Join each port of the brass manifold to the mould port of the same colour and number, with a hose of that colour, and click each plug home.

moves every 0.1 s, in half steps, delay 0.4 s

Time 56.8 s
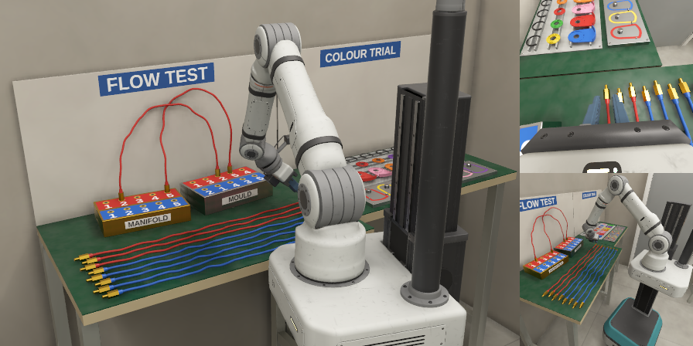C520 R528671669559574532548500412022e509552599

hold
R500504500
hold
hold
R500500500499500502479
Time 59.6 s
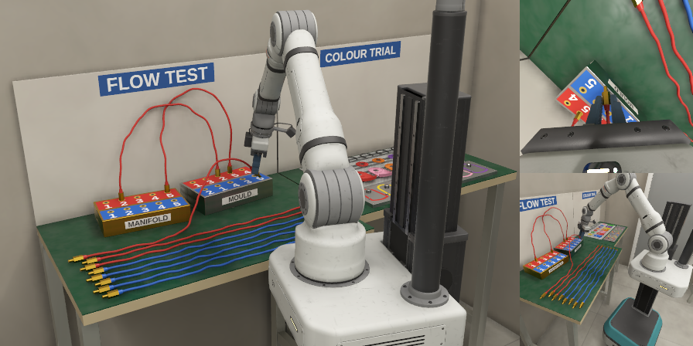C520 R492657677479596520492518402015e518544594

R420498520498524553500
R413508528498516539500
R413518530499508520500
R426522527
R447520521
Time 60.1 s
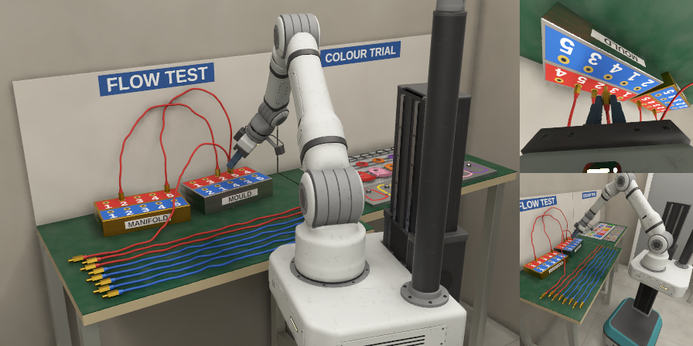C520 R473653681441576528464505407015e519546596

R473512509
R491506502
hold
hold
hold
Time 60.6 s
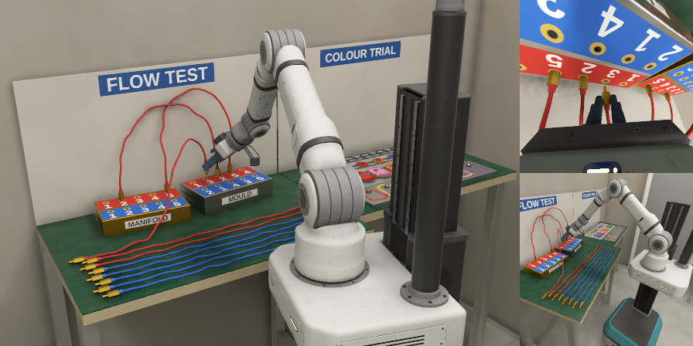C520 R455657688433567531458500409015e512556603

hold
hold
hold
hold
hold
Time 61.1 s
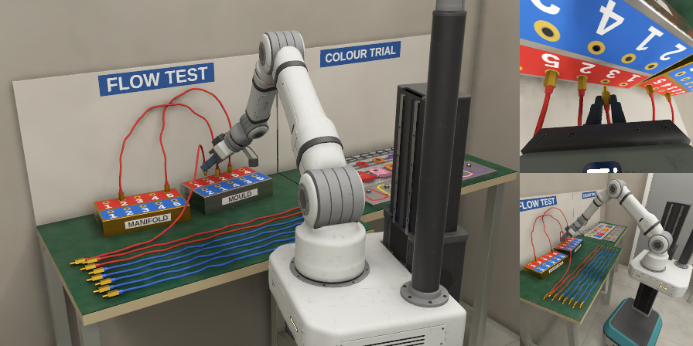C520 R455657688433567531458500409015e511556603

R500508500501500504500
R501514498500500506500
R502516499500500506500
R502512501
R500512500
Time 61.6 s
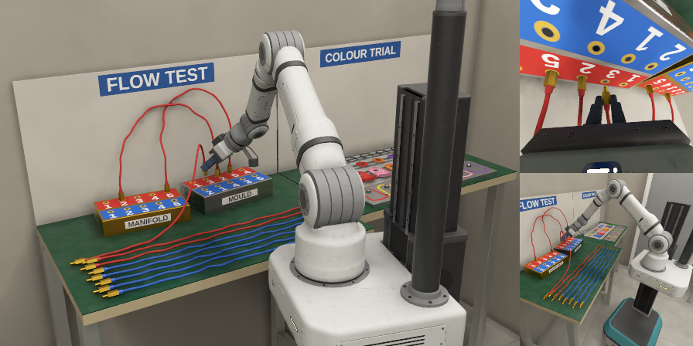C520 R455657688432567531458500409015e511556603

R500512500
R500516500499500498500
R500522500497500495500
R498526499
R498530499
